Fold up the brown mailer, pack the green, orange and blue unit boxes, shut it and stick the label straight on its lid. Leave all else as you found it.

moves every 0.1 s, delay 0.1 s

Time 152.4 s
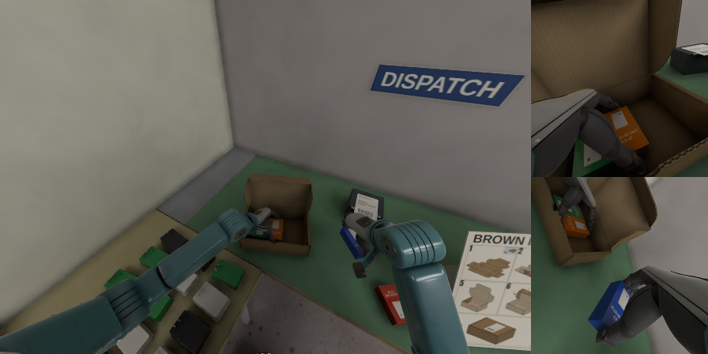C541 R565619317530595507478500598080t515500625i521594626m504594625e576615237 L509646342550587493487500401092t515507624i522400626m504400626e427608273

L500467500
Rt499515501i500492501m500494500 L500458500
L498461495501503505500
L494471487504507513500
R488501502500503499500e499499506 L492483481506510520500
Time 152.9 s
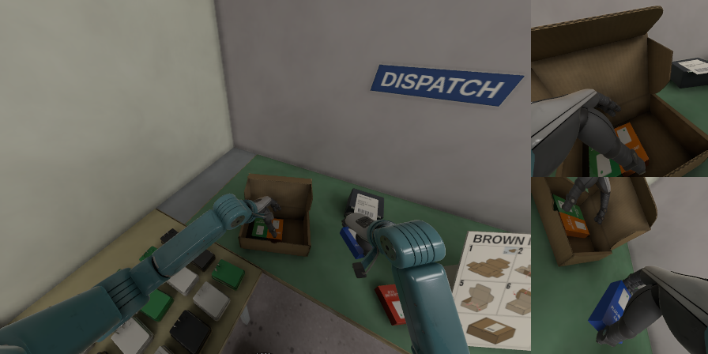C541 R565619317530595507478500598080t515500625i521594626m504595625e576615237 L508628341545589493484501401092t515507624i522400626m504400626e425604278

R467504505500508500500e496497516 L491491478506512523500
R452506507500511500500e491495525 L486495477506513523500
R447508507500512500500e480496526 L478496477505514522500
R447508507500512500500e466497522 L465495482503515515500
R447507508500512500500e456497518 L452495491500515505500
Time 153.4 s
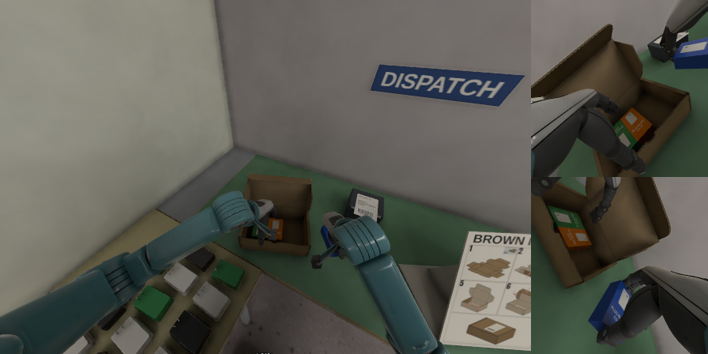C541 R545622319531595501495500600080t514500625i521594626m504595625e567613248 L498624329506600499461501408092t515507624i522400626m504400626e417598283

R449507513500511501500e461492522 L443495496497514498500
R455507522500510501500t501514501e474485533 L441495498496513496500
R471506534500507500500e489478541 L442494499497513495500
R490504545500504500500e503472543 L442495499497513495500
R501501539e509476533 L443495498496513496500
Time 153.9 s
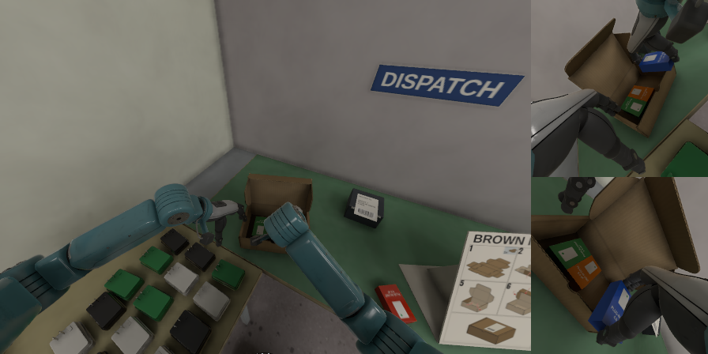C541 R523626331532595496513500599080t515500625i521594626m504594625e556604266 L468621327508599493438500421092t515507624i522400626m504400626e386583270

R503500520e507488516 L445495498496513496500
R502500505 L457495499497510496500
L477497499
L493499500499502500500
hold
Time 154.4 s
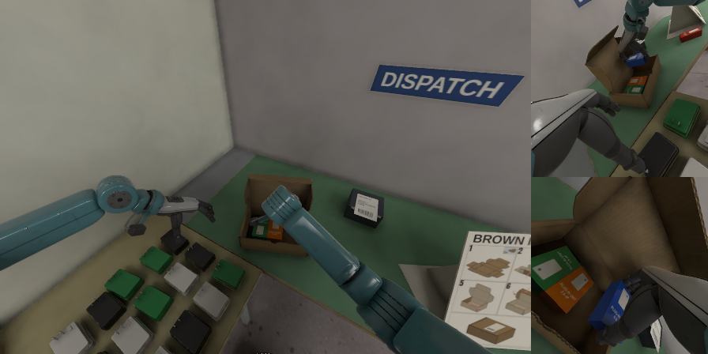C541 R524626339531595495513500599080t515500625i521594626m504594625e558601270 L447619326512598488427500432092t515507624i522400626m504400626e375569263

L501500500500500500500
L500501499
hold
hold
hold
